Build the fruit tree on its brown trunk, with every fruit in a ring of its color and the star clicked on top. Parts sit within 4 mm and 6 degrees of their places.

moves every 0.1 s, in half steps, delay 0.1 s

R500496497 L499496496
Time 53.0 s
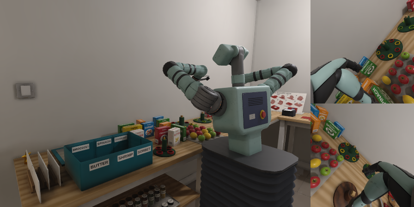C508 R648544616500600500445500583081t513490603i518589604m503590605e715486548 L566530588500600500556500417081t513510603i518411604m503410605e521485520

B499497503
B496487511
B493475522
L511498501 B490464533
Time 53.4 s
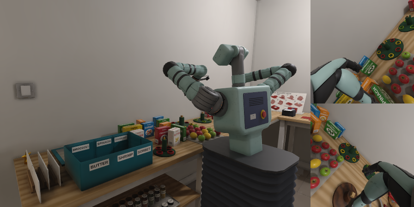C508 R647544617501600500443500582081t513490603i518589604m503590605e717486550 L565530587501600500558500418081t513510603i518411604m503410605e523485520

B487454541
B486446548
B485441552
B484440554
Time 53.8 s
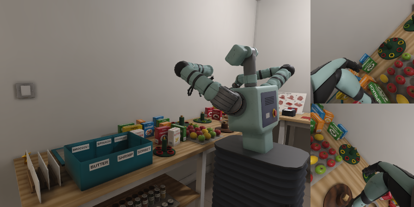C508 R651544628500600500432500574081t513490603i518589604m503590605e726486569 L574530588500600500568500427081t513510603i518411604m503410605e538485515

B485440554
B486444550
B487450544
B489459537
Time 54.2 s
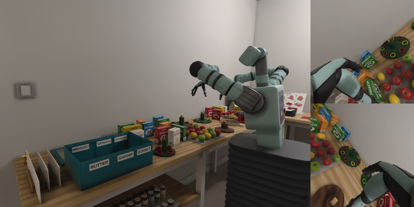C508 R652545643500600500422500562081t513490603i518589604m503590605e736486596 L583530591500600500579500438081t513510603i518411604m503410605e558486512

L496496493 B491469528
B494481517
hold
R495494491
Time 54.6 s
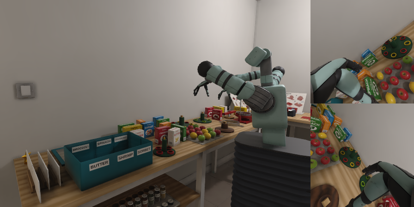C508 R652545649500600499417500556081t513490603i518589604m503590605e739486611 L587530592500600500583500444081t513510603i518411604m503410605e569486511

hold
hold
hold
hold
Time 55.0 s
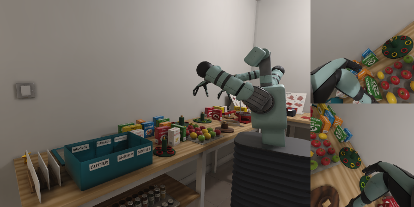C508 R651544648500600500417500556081t513490603i518589604m503590605e739486611 L585530591500600500583500444081t513510603i518411604m503410605e570486511

hold
hold
hold
hold
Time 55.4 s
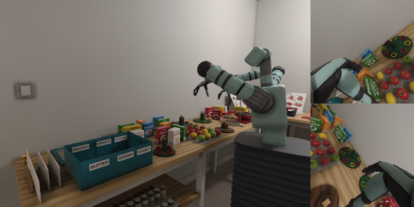C508 R652544648500600500417500556081t513490603i518589604m503590605e739486611 L586530592500600500583500444081t513510603i518411604m503410605e570485512

R500498497 L500500497
R502510499e490500498 L502510499e504500502
R500528500e484506490 L500528500e506504501
R499542498499500498500e478516487 L497544500499500498500e504516502
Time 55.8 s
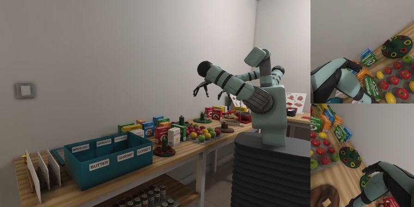C508 R652547648500600500417500556081t513490603i518589604m503590605e739485611 L586533592500600500583500444081t513510603i518411604m503410605e570485512

R496550498e478524487 L496550498e501524504
R497550497e481528487 L497550497e499526506
R500540497e488532486 L502542496e499526506
R505534496e491536486 L503534495e501524504
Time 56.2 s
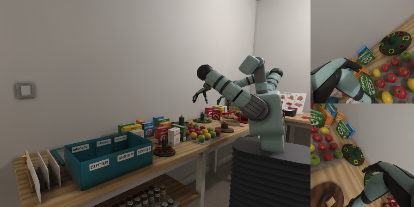C508 R651559649501600499417501556081t513490603i518589604m503590605e734490608 L585545592501600499583499444081t513510603i518411604m503410605e570490512

R505532496e494540487 L503530495e503522503
R503522495501500502500e501550489 L505522496e506520501
Re509548492 L505506496501500502500e509508498
R502496496 L503494495e507498496
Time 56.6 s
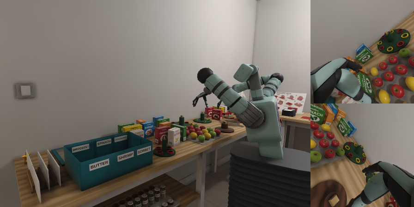C508 R651565648500600500417500556081t513490603i518589604m503590605e733499604 L586552592501600499583499444081t513510603i518411604m503410605e571495512

R505494496
hold
hold
hold
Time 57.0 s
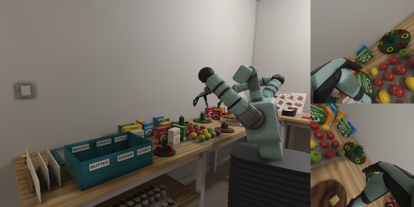C508 R652565648500600500417500556081t513490603i518589604m503590605e735502603 L586550591500600500583500444081t513510603i518411604m503410605e572494512

R496500501
R491502508498500501500e497516528
R479506518497498503500e497536555 L502498496
R459512529496498501500e486550582
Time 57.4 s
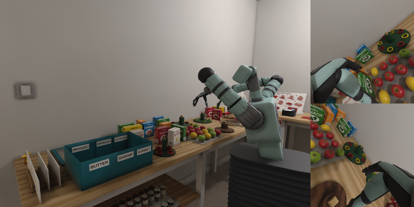C508 R650566650499600498417500556081t513490603i518589604m503590605e735503605 L586551591500600500583500444081t513510603i518411604m503410605e572494512

R440520537496500501500e468562599
R422524541e451568606
R410522536e434566602
R405516527504500499500e421558590
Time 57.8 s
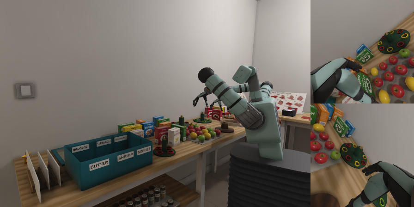C508 R636571659499600495417502555081t513490603i518589604m503590605e728516625 L586551592500600500583500444081t513510603i518411604m503410605e572494512

R410510518507502499500
R428504508507502499500
R454500502506500501500
R480498498504500502500
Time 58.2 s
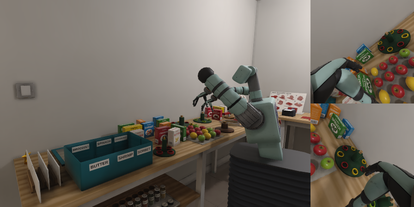C508 R618573663501600498417501556081t513490603i518589604m503590605e712526641 L586551591500600500583500444081t513510603i518411604m503410605e572494512

hold
hold
hold
hold
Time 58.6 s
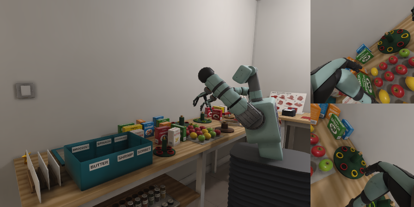C508 R617573663500600500417500556081t513490603i518589604m503590605e710528642 L586551591500600500583500444081t513510603i518411604m503410605e572494512

hold
hold
R502494496
hold
hold
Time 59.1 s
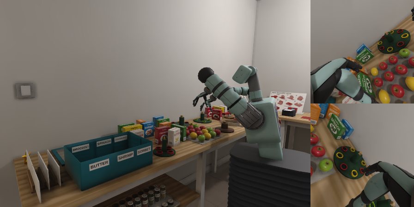C508 R617573663500600500417500556081t513490603i518589604m503590605e710528642 L586551591500600500583500444081t513510603i518411604m503410605e572494512

hold
R487488500t500504501i500496501m500496500 L491486489
R470480507t500510501i500490501m500490500e463504515 L481474477500502500500
R444484518502504499500t500511501i500488501m500488500e435514525 L460472458500510500500
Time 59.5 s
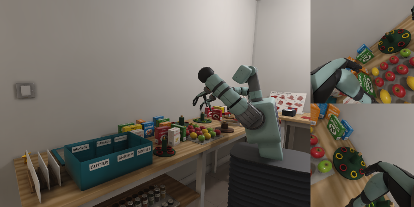C508 R615572663500600500417500556081t513491604i518587605m503588605e709528643 L585549590500600500583500444081t513510603i518411604m503410605e572494511

R419490528502506499500t500512500i500489500m500488500 L439474439500518500500
R397500536500506500500t500504500i500498500m500499500 L421480425500524500500
R388508541501508502500t500517500i500491500m500495500 L415482417500526500500
R387516542503510500500t500502500i500498500 L415488414500528500500
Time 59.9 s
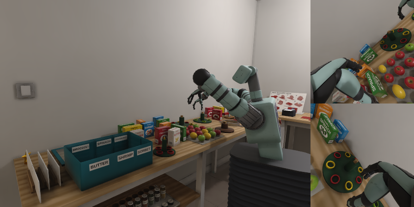C508 R596571671501600499419501559061t513503605i518576606m503577605e692532648 L570544577500600500574500432081t513510603i518411604m503410605e561497494

R391520541503510500500t500512500i500493500m500495500 L415490414500530500500
R405526536504508502500t500495500i500502500m500498500 L417496416500528500500
R418530530504506502500 L418500417498528501500
R436532523 L426502427498526501500
